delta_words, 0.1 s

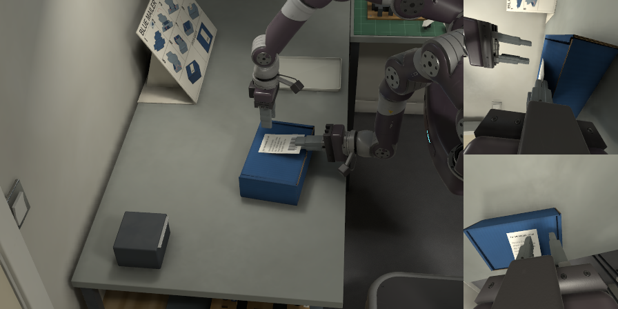R 19 1193 1406, 1 100 0, 25 0 97, 35. L 102 1227 1337, -95 17 27, 16 99 -3, 0. Base. Camera 1321, -5 68 73, 100 7 0

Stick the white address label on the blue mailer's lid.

R left 8 down 14 near 39 cw 1 L right 0 tipaway 0 close 1 B500500500
